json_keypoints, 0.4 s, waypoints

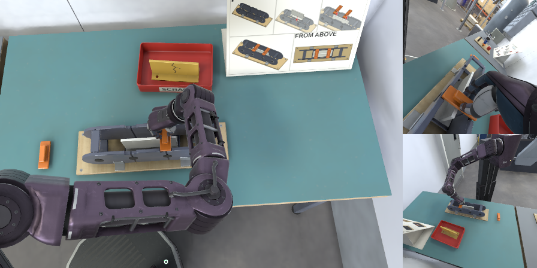R 136 -463 124, 0 0 -100, 66 75 0, 11, tips 14 25 105, 21 48 106, 4 49 104, -8 36 47, -18 35 43. Base. Camera -172 -326 1006, 25 -23 -94, -68 -73 -1
{"arm": {"points": [135.8, -463.0, 243.9, 125.4, -474.4, 123.9, 145.6, -451.2, 123.9], "thumb": [13.7, 24.9, 104.7], "index": [21.0, 47.8, 105.8], "middle": [4.4, 48.7, 104.5], "ring": [-8.1, 36.3, 47.2], "little": [-18.3, 35.1, 42.7]}, "base": [0.0, 0.0, 0.000]}

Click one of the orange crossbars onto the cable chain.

{"arm": {"points": [133.4, -459.9, 240.8, 126.6, -467.2, 120.8, 139.7, -452.2, 120.9], "thumb": [17.9, 46.7, 96.7], "index": [17.5, 35.7, 101.0], "middle": [4.3, 41.2, 100.8], "ring": [-8.2, 36.5, 47.1], "little": [-18.1, 35.1, 42.7]}, "base": [-0.1, 0.1, 0.000]}
